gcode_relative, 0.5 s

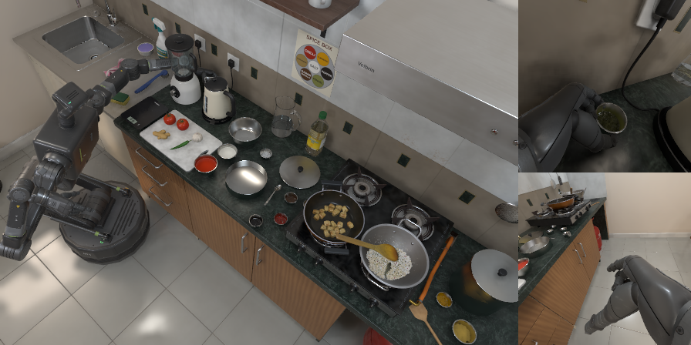R 301 -341 191, 40 58 -71, 82 -57 0, 72, tips 15 -12 123, 15 105 124, 6 44 75, -10 40 66, -22 39 60. L 595 650 22, 53 -59 -61, -74 -67 0, 34, tips 15 -13 124, 15 -80 126, 6 -43 72, -10 -40 64, -21 -39 58. Base. Camera 1058 -1027 1499, -5 60 -80, 99 16 5

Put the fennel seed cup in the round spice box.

T1 G91 G1 X0.0 Y0.0 Z0.0 A0.0 B0.0 C0.0 S72.1
T2 G91 G1 X-9.5 Y1.7 Z30.3 A-4.5 B1.4 C4.6 S18.5
T2 M100 (thumb) 0.3 -4.0 -0.1
T2 M100 (index) 0.3 3.3 -0.2
T2 M100 (middle) 0.0 -0.1 -3.8
T2 M100 (ring) 0.1 0.2 -4.2
T2 M100 (little) -0.3 -0.1 -2.5
